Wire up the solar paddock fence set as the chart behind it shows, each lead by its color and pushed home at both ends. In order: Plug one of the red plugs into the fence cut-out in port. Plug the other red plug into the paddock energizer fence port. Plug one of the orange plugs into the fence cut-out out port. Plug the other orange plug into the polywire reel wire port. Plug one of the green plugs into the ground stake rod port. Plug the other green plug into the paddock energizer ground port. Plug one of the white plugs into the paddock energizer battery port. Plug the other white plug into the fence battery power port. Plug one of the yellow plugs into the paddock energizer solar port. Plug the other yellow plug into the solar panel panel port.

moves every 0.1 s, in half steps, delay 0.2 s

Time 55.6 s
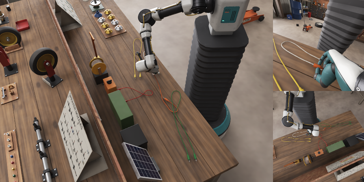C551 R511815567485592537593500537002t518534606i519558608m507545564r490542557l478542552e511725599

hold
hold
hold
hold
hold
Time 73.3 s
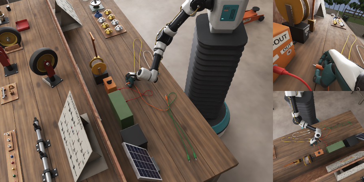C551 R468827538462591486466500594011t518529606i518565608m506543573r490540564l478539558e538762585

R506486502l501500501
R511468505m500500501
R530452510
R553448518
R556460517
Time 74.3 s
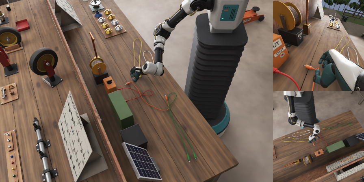C551 R478817541462591486466500594010t518529606i518565608m506543575r490540566l479539559e535758596

hold
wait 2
R501498498
R502500496
hold
hold
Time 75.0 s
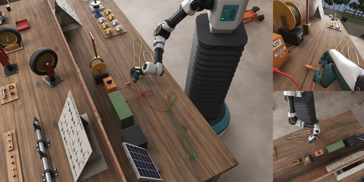C551 R478817541462591486466500594010t518529606i518565608m506543575r490540566l479539559e535758596

hold
R484516498500494500500
R468536493500488500500
R465544490500490500500
R472534488
R484522491
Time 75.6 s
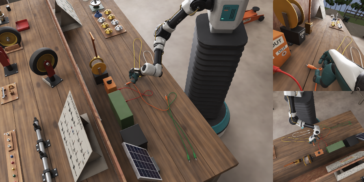C551 R474822540463591484462500593010t518529606i518565608m506543575r490540566l479539559e536760593

R492514494
R497506497
hold
R502498501
Rt499505500i500495500
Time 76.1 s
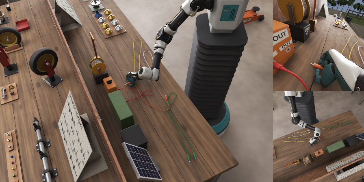C551 R470827538463591484461500592010t518529606i518565608m506543575r490540566l479539559e538762589

hold
Ri500495500
Rt500502500i501495500
Ri500495500
Rt500498500i500499500
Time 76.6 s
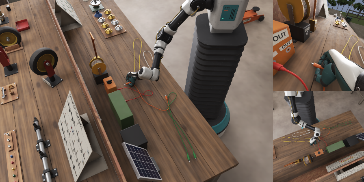C551 R470827538463591484461500592004t517533606i518560608m506543575r490540566l479539559e538762589

Rt501503498i501496498m500500499r500500499l500501499
Rt501507497i502493496m500500497r500500497l500500498
Rt501509496i502491495l501500497
Rt500507497i501493497m500500497r500500497l501500497
Rt500504498i500496498m500500497r500500497
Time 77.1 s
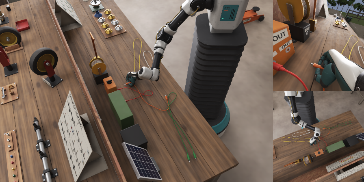C551 R470827539463591484461500592002t518534606i519557607m506543573r490540564l479539558e538762589

Rt500503499i500496499m500500497r500500497l500500498
Rm500500497r500500497l500500498
Rm500500497l500501498
Rm500500497r500501498
R500480500
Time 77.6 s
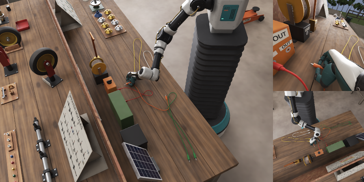C551 R470827538463591484461500592001t518534606i519557608m507543568r491540560l479539554e538762589

R501458498m500501498r499501499l500501499
R493438495499502497500
R486434492497506492500
R475438487494510489500i501495497r500501499
R468448482493512486500m500500499
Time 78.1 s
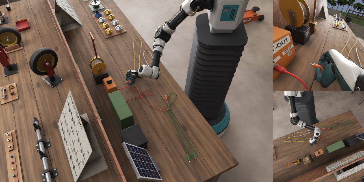C551 R469819538464592484462501593002t518534606i519557608m507544565r490541558l479541553e532757592

R467482480494510489500l500501499
R470522483r500501499
R483536489
R495520496t501504498
Rr500501499
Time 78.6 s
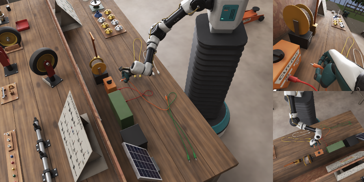C551 R462816534470594482470508595002t518534606i519557608m507544564r490542557l478542552e528754584

Rt500503499
R502496501
Rr500500501
Ri500496498
hold
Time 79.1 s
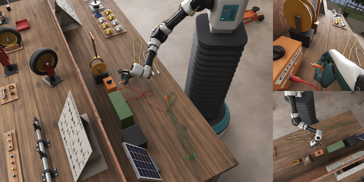C551 R461817534470594482469508595002t517534606i519557608m507544564r490543556l478542552e529754584

hold
R490496494497496507500
R475496487494492515500
R468496482494492515500
R468496482496496509500
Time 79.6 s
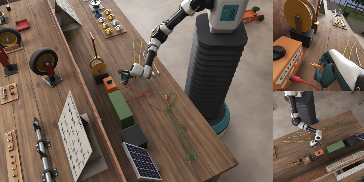C551 R460817533467592480467508594002t517534606i518557608m507544564r490543557l478542552e529755584

R475496487i501496498
R482496490
R488496493l501499501
R489496495t501504498
R493496497
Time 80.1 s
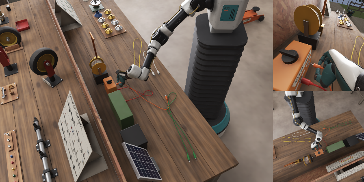C551 R453817530463590477465509593002t517534606i519557608m507544564r490543557l478542552e530755578

hold
hold
R500496500t501506497i501493496
Rt502511495i502489494m500500501
R498496499t502516491i503484490
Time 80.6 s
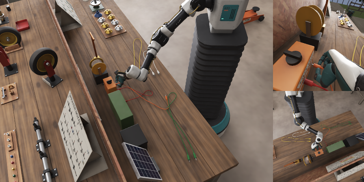C551 R451817529463590477465509593002t517534606i519557608m507544564r490543557l479541552e530755577

R495496496t503519489i504482488m500501500r499500499l500501499
R492494492t503519489m500501499
R489494489t504520489i504481488
R488494488m500500499r500501499
R488492486499498502500
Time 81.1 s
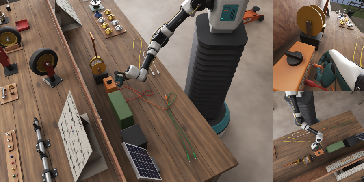C551 R450817529463590478465509593001t517535605i519556608m507545564r490543557l478542551e530755575

R486492486
R485492485
R485492485
R489494485
hold
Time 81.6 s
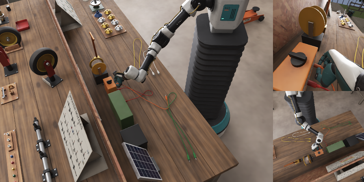C551 R448817528463590478465509593000t516536605i518557608m507545563r490543556l478542551e530755571

hold
R495492491
R500494496
R503494499
R506496500t503515492i503485491
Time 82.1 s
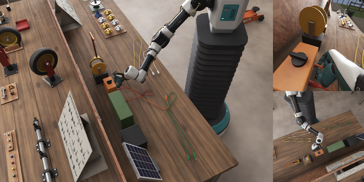C551 R449817528463590477464509593000t516536605i518557608m507545563r490543556l478542551e530755572

R506496500t500505497i501494497
Rt499499500i500501500
Rt499496501i499503500
Rt499495501i499504499
Rt500492501i499507499m500499505r500498503l501498502
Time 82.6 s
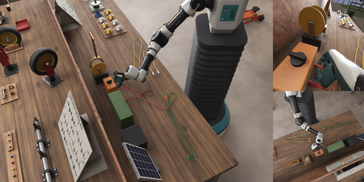C551 R449817528463590477464509593003t516534606i518559609m507545563r490543556l478542551e530755574

Rt501497500i499507499m500500506r500499503l500499502
Ri500504500m500500506r500498506l501498505
Rt502499500i500501500m500500506r500499503l500500504
Ri500499500m500499505r500500502l500499502
Rr500500502l500500502
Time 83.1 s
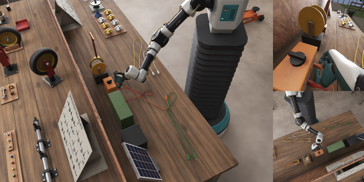C551 R449817528463590477464509593011t517529606i518566608m507545570r490541562l479540556e530755574

Ri500499500
Rr500500502
Rr500500502l500500502
R504490502m500500501
R506480502
R513468505t499500500r500499501l501499501
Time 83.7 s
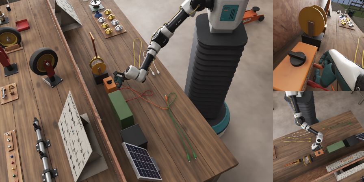C551 R449817528463590477464509593011t518529606i518565608m507544574r490541565l478540559e530755575

R521456511
R532454511505494493500
R537458511510482482500
R543470507514470471500
R543480505519460465500
